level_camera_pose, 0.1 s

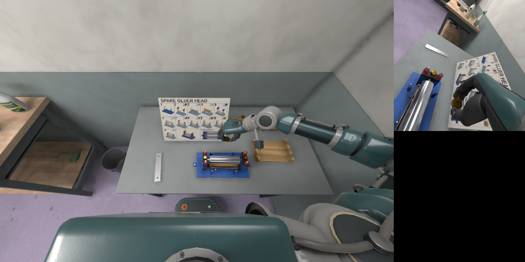R 146 571 289, -1 100 1, -96 -1 27, 20, tips 15 28 125, 24 62 126, 6 64 126, -10 41 64, -21 39 58. Base. Head 0 60. Camera 795, 0 86 50, 100 0 0
R537643322499600501404499527020t500500500i500500500m500500500r500500500l500500500 B500500500 E500500

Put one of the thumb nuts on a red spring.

R526644313499600500401499511016t500503500i500498499m500499500r500500499
